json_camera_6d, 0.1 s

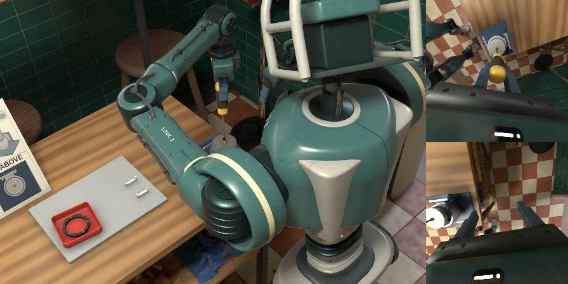R 178 -149 1570, -16 57 81, 70 -52 50, 86. L 25 -131 1386, 5 72 69, -10 -68 72, 29. Base. Camera 1172, -5 -72 -69
{"right": {"position": [0.178, -0.149, 1.570], "rotation": [-0.700, -0.639, 0.318, 0.697, -0.515, 0.500], "gripper": 0.086}, "left": {"position": [0.025, -0.131, 1.386], "rotation": [-0.994, 0.104, -0.043, -0.103, -0.682, 0.724], "gripper": 0.029}, "base": [0.000, 0.000, 0.000]}

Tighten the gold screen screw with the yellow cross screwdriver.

{"right": {"position": [0.178, -0.149, 1.570], "rotation": [-0.700, -0.639, 0.319, 0.697, -0.515, 0.499], "gripper": 0.086}, "left": {"position": [0.024, -0.129, 1.387], "rotation": [-0.931, -0.220, 0.293, 0.363, -0.655, 0.663], "gripper": 0.000}, "base": [0.000, 0.000, 0.000]}
